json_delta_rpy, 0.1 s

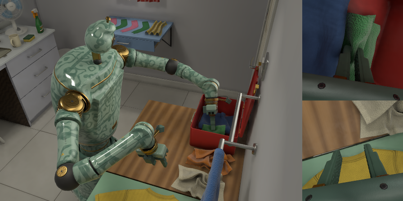R 511 -275 151, 21 25 -95, 98 -6 20, 39. L 673 106 48, 23 -54 -81, -1 -84 55, 9. Base. Camera 752 -948 1026, -29 74 -61, 94 34 -4

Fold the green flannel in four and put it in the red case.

{"left": {"position": {"x": 0.1, "y": 3.5, "z": 3.7}, "rotation": {"roll": 0.5, "pitch": 0.2, "yaw": 0.0}, "grip": 0.05}}
